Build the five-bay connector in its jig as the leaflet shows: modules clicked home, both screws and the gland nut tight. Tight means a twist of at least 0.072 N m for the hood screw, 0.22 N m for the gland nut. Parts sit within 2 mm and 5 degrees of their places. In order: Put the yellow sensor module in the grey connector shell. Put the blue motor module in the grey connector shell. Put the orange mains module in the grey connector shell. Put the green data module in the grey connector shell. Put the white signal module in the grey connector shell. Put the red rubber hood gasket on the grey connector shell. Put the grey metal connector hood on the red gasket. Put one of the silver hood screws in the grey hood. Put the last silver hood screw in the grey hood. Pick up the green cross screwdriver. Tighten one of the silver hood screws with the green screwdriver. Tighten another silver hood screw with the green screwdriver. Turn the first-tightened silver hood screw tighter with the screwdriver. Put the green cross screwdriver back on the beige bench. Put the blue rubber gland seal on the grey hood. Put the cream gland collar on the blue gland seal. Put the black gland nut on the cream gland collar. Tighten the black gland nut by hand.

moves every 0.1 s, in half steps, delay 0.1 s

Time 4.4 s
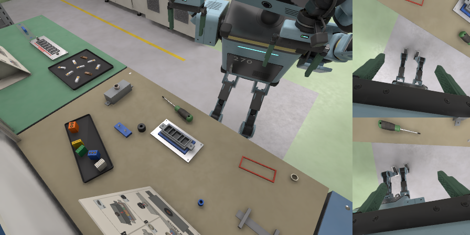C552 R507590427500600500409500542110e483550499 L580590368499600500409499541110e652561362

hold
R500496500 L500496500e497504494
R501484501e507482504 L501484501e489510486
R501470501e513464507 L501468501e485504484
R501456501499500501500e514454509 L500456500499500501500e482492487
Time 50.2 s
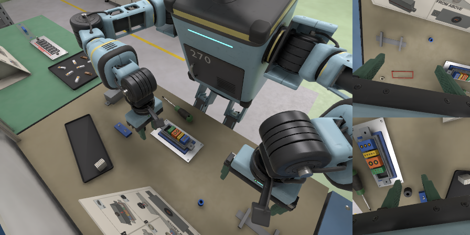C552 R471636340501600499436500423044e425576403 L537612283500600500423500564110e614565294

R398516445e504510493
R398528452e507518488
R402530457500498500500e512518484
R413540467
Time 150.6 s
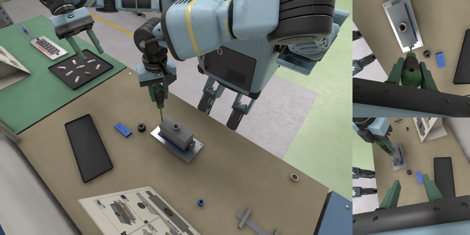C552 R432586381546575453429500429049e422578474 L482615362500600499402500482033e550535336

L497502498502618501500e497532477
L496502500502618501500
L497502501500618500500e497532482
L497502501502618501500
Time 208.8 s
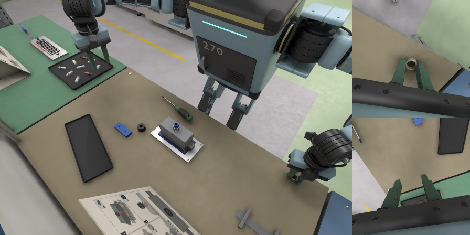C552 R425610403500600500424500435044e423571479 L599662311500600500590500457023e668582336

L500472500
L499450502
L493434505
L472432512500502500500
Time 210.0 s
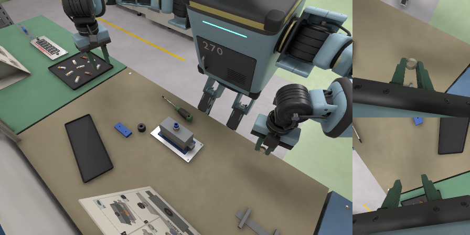C552 R425610403500600500424500435044e423571479 L563635325501600499586499449023e641571313

L391482543502508501500e370470466
L391484543501508503500e369474479
L393488544499508502500e372478490
R500496500500500500500 L393486544499508502500e371480503
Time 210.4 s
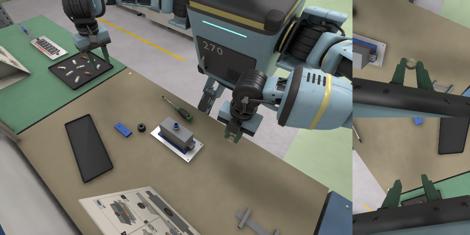C552 R425610403500600500424500435044e423571479 L539631334501600500583499444023e612565304

L393492544502508501500e377486512
L391498543502508501500
L392502541501508503500
L400506541499508502500
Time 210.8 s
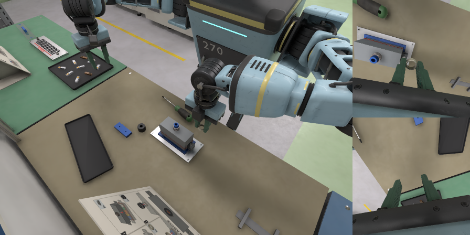C552 R425610403500600500424500435044e423571479 L515630343501600500579499439023e584562306

L408506539500508500500e407504536
L433504528
L459502515499504502500
L483500506
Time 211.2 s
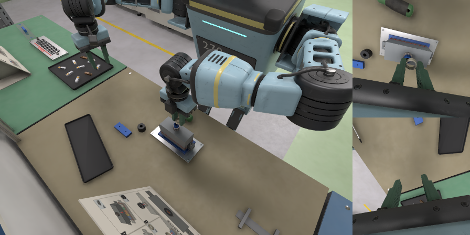C552 R425610403500600500424500435044e423571479 L498631350501600500576499435023e564563313

L496500500
hold
hold
L501506498
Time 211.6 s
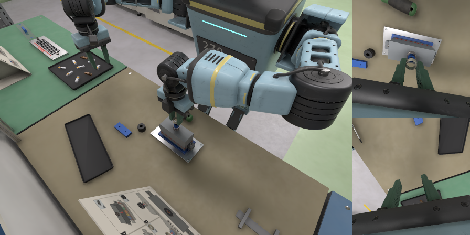C552 R425610403500600500424500435044e423571479 L496631351500600499576499435023e562563314

L501512498502500501500
L500518500
L500520500
L500522500
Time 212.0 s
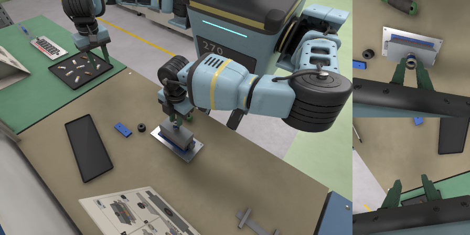C552 R425610403500600500424500435044e423571479 L496634350500600500576500434023e562565313

L500520500
L500516500
L500514500
hold
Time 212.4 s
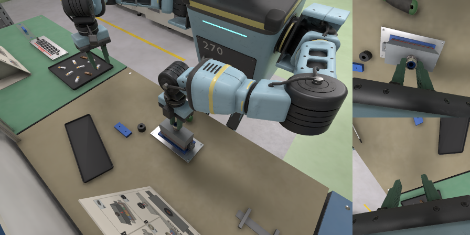C552 R425610403500600500424500435044e423571479 L496638350500600500576500434023e562568313

L500502500
hold
hold
L500502500500500500510
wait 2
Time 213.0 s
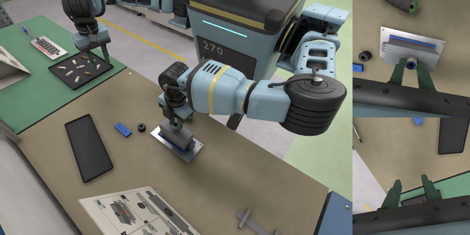C552 R425610403500600500424500435044e423571479 L496638350500600500576500435033e562568313

hold
R506504494500498500506 L500492500
R515514483500492500500 L501480498
R530528464500482500500 L502460497e506472501
R548542445500472500500 L507438492
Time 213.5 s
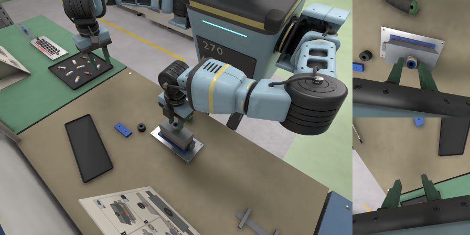C552 R426611402500600500426500433044e422571477 L496637350500600500576500434033e562567313

R559554435500466500500e495510432 L519428479
R562564430500464500500e498516427 L540434459
R562570430500462500500e501524422 L559442442
R562574430500462500500e506530422 L572450428
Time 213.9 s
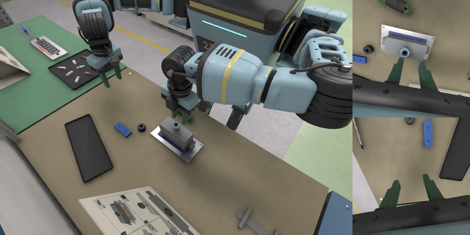C552 R438623389500600500444500417050e422574464 L501623346500600500576500435033e570559311

R560578433500462500500e511534421 L579460421501500498500
R557576434499462502500 L579464416
R553580441499464502500 L581474417
R548578445500466500500 L583476417e599504493
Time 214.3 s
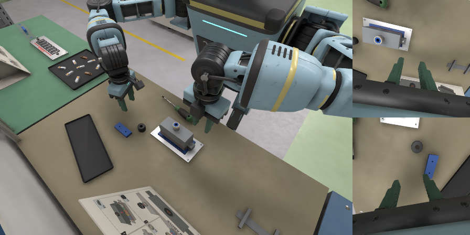C552 R452639374500600501470501404050e425581446 L518613329500600500576501435033e591557306

R540564456498472499500 L583482417e598506499
R526542471498480499500 L583490417e593516503
R514522485 L580496419e584516507
R504508493499496502500 L575502423
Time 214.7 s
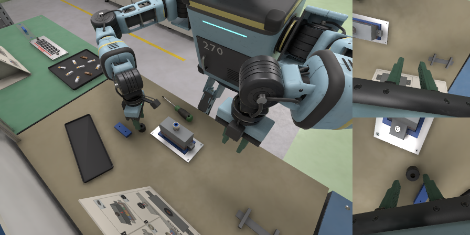C552 R461653365500600501491501400050e429589434 L536609311500600500576501435033e613559305

L562508437
R499498502500500500500 L542506455
L523502476
hold
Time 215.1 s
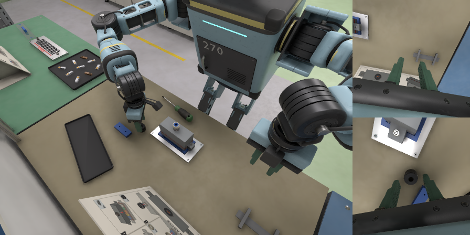C552 R462654364500600500493500400050e430589433 L550610298500600501576500435033e626563308

hold
L498500499
hold
R500504500
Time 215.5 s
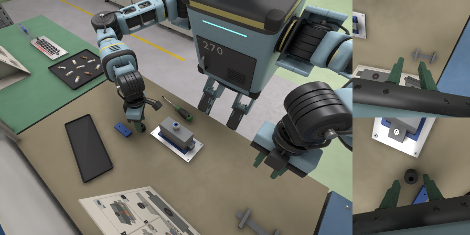C552 R461654364500600500493500400050e430589433 L551610297500600500576500435033e627563308

R500510500
R500520500
R500530500
R500532500
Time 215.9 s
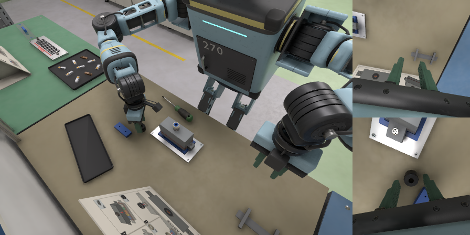C552 R461657364500600500493500400050e430590433 L551610297500600500576500435033e627563308

R500524500
R500514500498502499500
R498506499
R498502499500500500460
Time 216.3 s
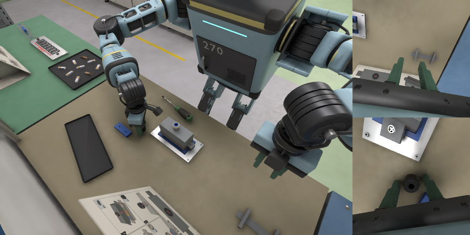C552 R461662364500600500492500400050e430593433 L551610297500600500576500435033e627563308

R500500500500500500460
R500500500500500500460
R500500500500500500466
R500500500
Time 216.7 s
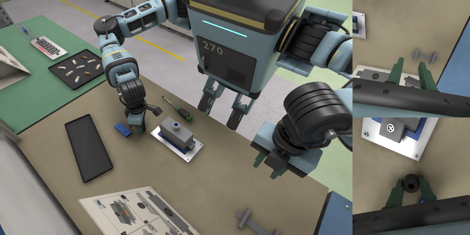C552 R461662364500600500492500400033e430593434 L551610297500600500576500435033e627563308

hold
R500492500
R500480500
R500460500
R503440499500498500500e494464499
R514424496500488500500
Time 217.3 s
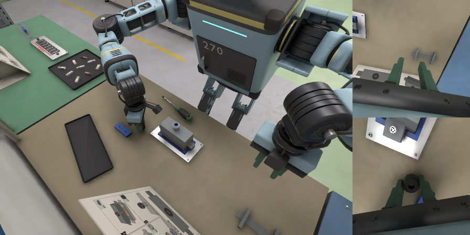C552 R461657364500600500492500400033e430591434 L551610297500600500576500435033e627563308

R527418490500474500500
R548422482500460500500
R566430474503446499500
R581442468502436501500
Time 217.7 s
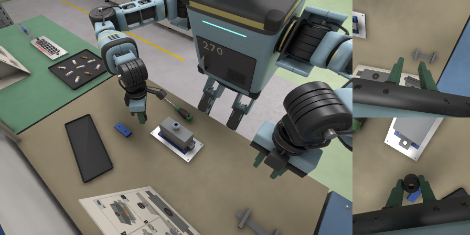C552 R467641362500600499510499401033e430582430 L551610297500600500576500435033e627564308

R589458466500434500500e537474436
R592478466500436500500e545482436
R586498467500440500500e548496438
R572510472501452498500e541506450 L500500500
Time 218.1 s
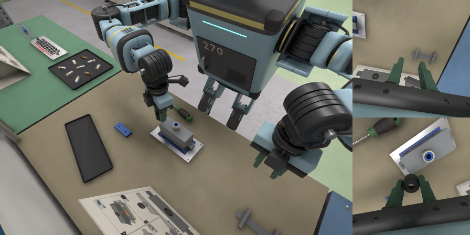C552 R486631355500600500556500417033e439577417 L551610297500600500576500435033e627563308

R548516482501468498500
R527508490500484500500
hold
R500502500498498499500
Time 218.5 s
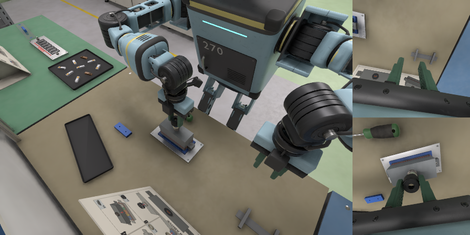C552 R497633351500600501576500435033e446578408 L551610297500600500576500435033e627563308

hold
R500500500
R501502498
R501506498
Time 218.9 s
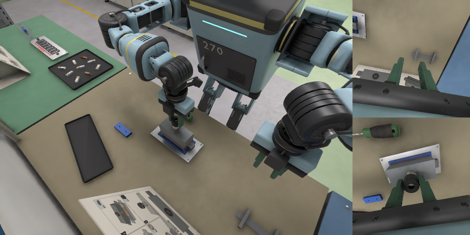C552 R497633351501600500576499435033e446578409 L551610297500600500576500435033e627563308

R500512500499500502500
R500516500
R500518500
R500518500
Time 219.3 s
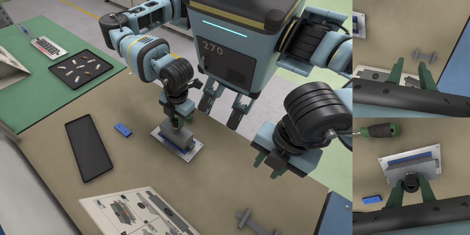C552 R498636351500600499576500435033e446580409 L551610297500600500576500435033e627563308

R500516500
R500510500
R500506500
R500504500
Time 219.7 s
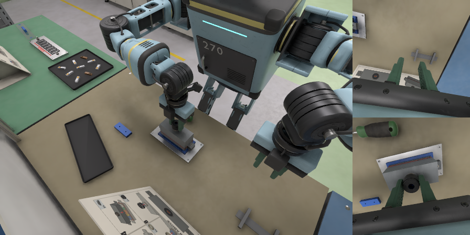C552 R498639351500600499576499435033e446581409 L551610297500600500576500435033e627563308

hold
hold
R500504500500548500500
R500504500500596500500e502502497
R500504500500614500500
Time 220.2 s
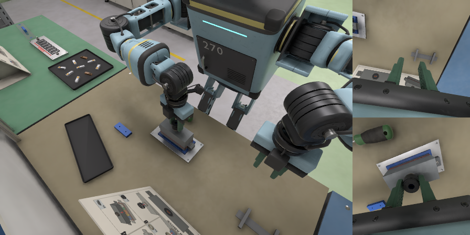C552 R498639351500600499559500419033e446582409 L551610297500600500576500435033e627563308

R500504500500616500500
R500504500500616500500e503504499
R500504500500616500500
R500504500497616501500
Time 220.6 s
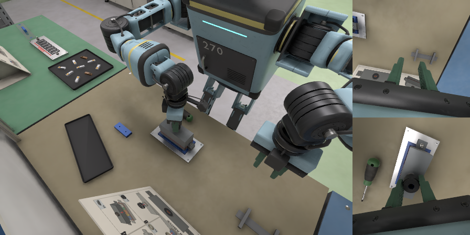C552 R498639351500600500477500403033e446582408 L551610297500600500576500435033e627564308

R500504500497614501500e500506500
R500504500498614499500
R500504500498616499500
R500504500499616502500e500506500
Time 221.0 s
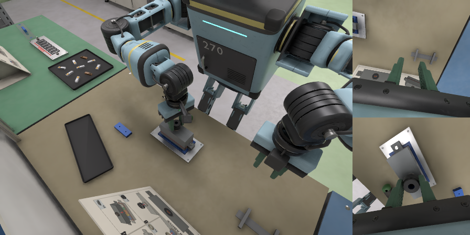C552 R498639351500600501411500454033e446584408 L551610297500600500576500435033e627563308

R500504500499616502500
R500504500497616501500
R500504500499614502500e499506502
R500506500499614502500
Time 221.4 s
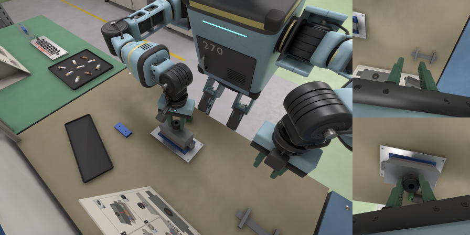C552 R498639351501600500407501538033e446585409 L551610297500600500576500435033e627564308

R500506500499614502500
R502504501500616500500e502508501
R502504501500616500500
R502504501499614502500
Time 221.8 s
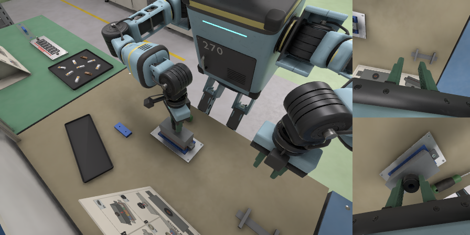C552 R497639351501600500469500595033e446587409 L551610297500600500576500435033e627563308

R502504501499606502510e501508498
R502504501500566500500
R500504500500524500500
hold
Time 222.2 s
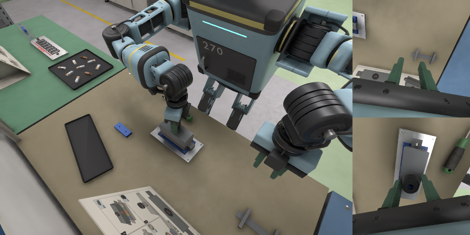C552 R498640351501600500529500596043e446589409 L551610297500600500576500435033e627564308

R500500500500492500500
R500500500500450500500
R500500500500406500500
R500500500502388501500e501488498
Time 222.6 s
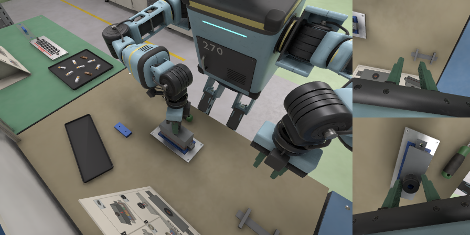C552 R498640351501600500504500600043e446588409 L551610297500600500576500435033e627564308

R500500500502386501500
R500500500502384501500
R500502500503382499500e498490499
R500500500501382498500
